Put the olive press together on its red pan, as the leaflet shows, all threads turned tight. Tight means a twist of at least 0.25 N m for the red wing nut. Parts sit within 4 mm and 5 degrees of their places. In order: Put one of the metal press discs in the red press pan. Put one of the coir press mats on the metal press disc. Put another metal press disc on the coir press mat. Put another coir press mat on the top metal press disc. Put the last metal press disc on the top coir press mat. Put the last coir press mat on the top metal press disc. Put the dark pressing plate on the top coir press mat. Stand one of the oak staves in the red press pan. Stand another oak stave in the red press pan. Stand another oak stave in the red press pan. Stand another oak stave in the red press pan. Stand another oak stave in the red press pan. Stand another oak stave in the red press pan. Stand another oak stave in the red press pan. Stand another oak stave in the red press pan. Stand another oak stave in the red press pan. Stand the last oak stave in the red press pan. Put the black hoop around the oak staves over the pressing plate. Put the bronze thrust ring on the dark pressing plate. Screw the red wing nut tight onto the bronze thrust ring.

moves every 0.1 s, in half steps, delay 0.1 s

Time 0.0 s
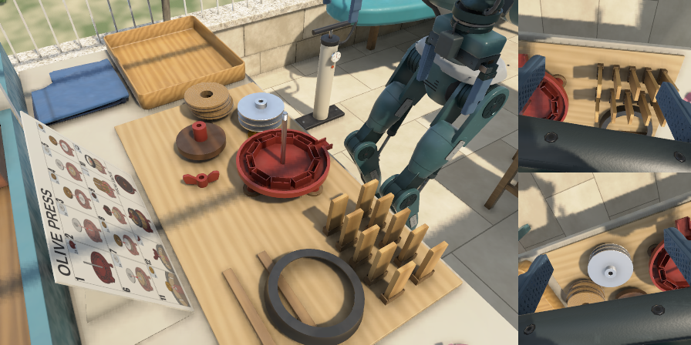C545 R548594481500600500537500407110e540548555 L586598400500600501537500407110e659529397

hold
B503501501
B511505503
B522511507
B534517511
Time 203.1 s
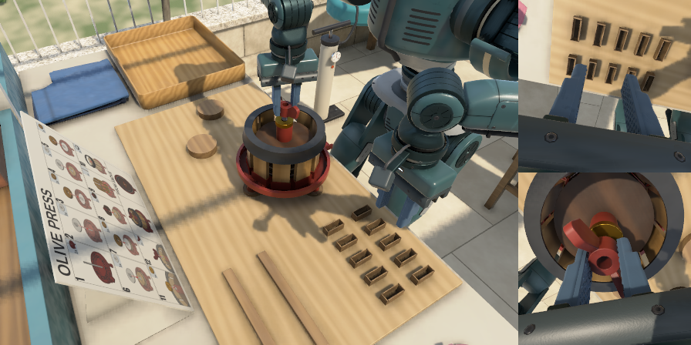C545 R512620414500600501400500499025e487554484 L552618346500600500451500587036e626560330

R497508500499602501500
R497508500499602501500
R497508500499602501500
R497506500499600501500
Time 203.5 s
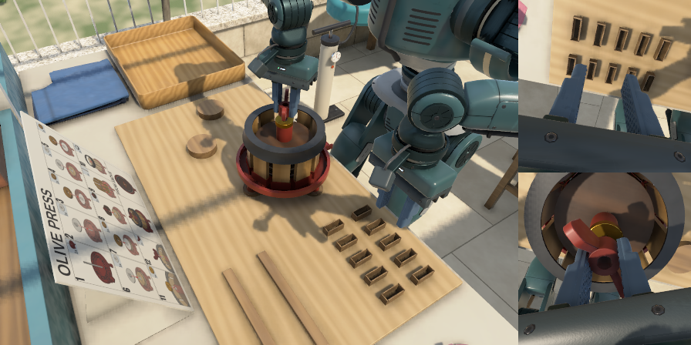C545 R512620414500600500424500565025e488552484 L552618345500600500451500587036e626560330

R497506500499602501500
R497508500499602501500
R496508501499602501500
R496508501499600501500
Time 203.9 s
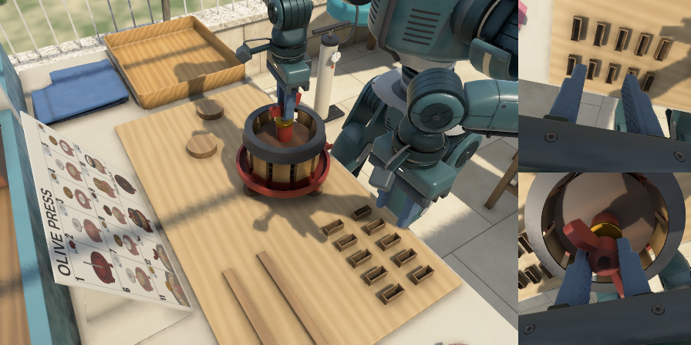C545 R512620414500600500485500599025e488550484 L552618345500600500451500587036e626560330

R496508501499600501500
R496508501500600500500
R496508501500592500500
R497506503500574500500
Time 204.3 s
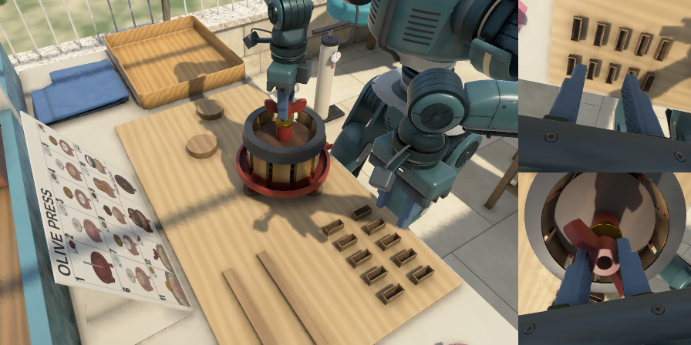C545 R512620414500600500551500586025e489547483 L553618345500600500451500587036e626560330

R497506503500550500500
R497506503500524500500
hold
hold
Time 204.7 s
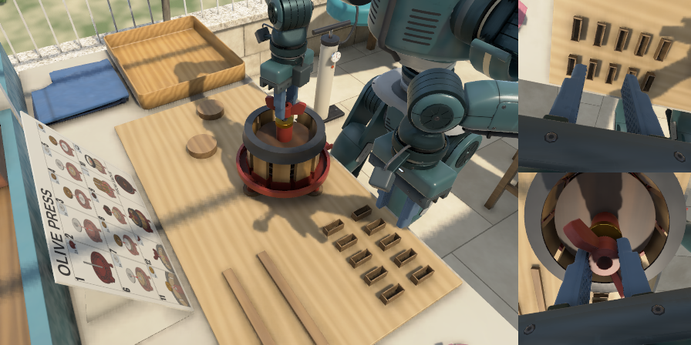C545 R512620414500600500568500573025e490546483 L552618345500600500451500587036e626560330

R500500500
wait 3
R499500501500500500540
R499500501500500500540
R500500500500500500540
R500500500500500500540
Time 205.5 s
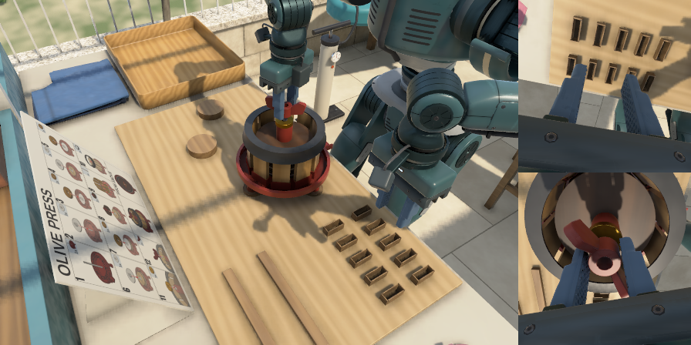C545 R512620414500600500568500573040e490546483 L552618345500600500451500587036e626560330

R500500500500500500540
R500500500500500500535
hold
hold
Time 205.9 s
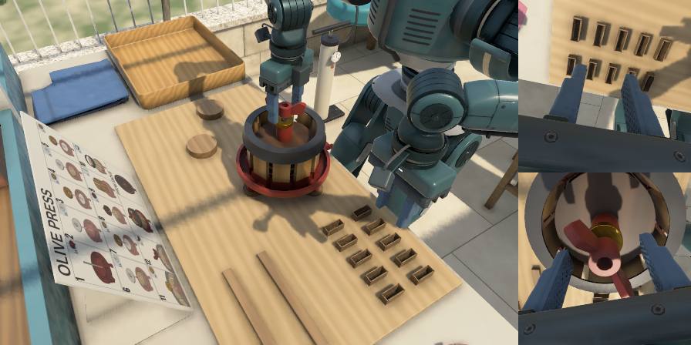C545 R512620414500600500568500573076e490546483 L552618345500600500451500587036e626560330

hold
hold
R499500501500498500500
R488504525500484500500
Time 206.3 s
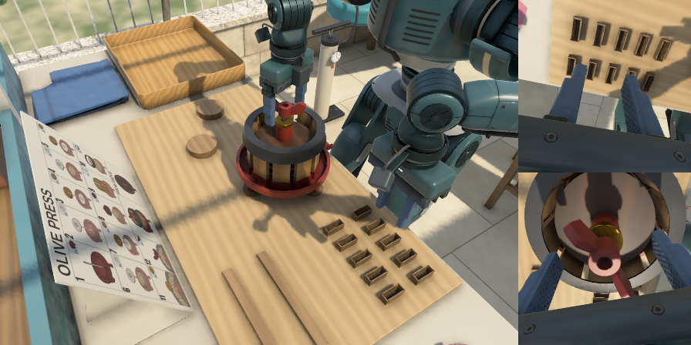C545 R512620414500600500568500573088e490546483 L552618345500600500451500587036e626560330

R477506556500466500500
R478506580500454500500
R492502586501450501500
R514500574501448501500
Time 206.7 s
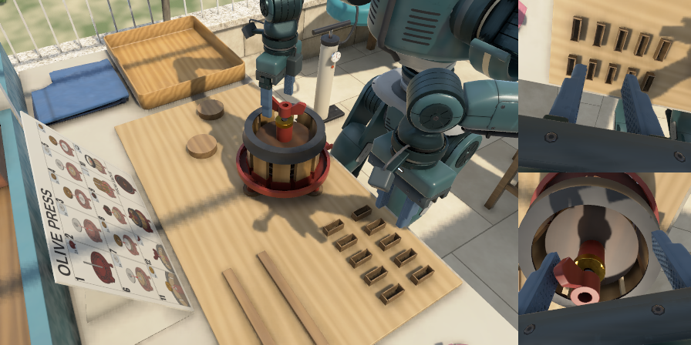C545 R509621428500600500544500590089e487548497 L552618346500600500451500587036e626560330

R533500554501448501500
R545502523500450500500
R548500495500450500500
R537500464501450499500
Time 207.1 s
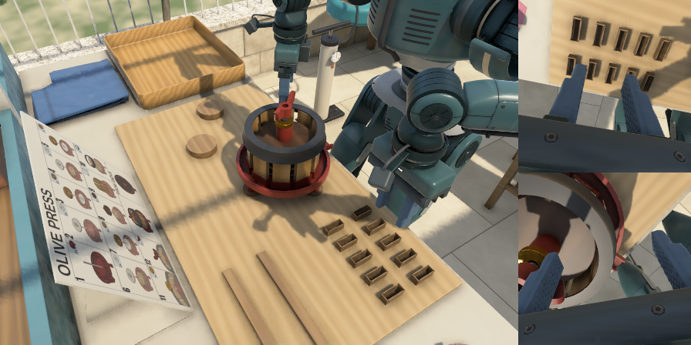C545 R517621434499600500509500600088e486548500 L552618346500600500451500587036e626560330

R517500441501450499500
R485500428500450500500e506508441
R458500426500448500500e505512453
R431498441500448500500e500516475
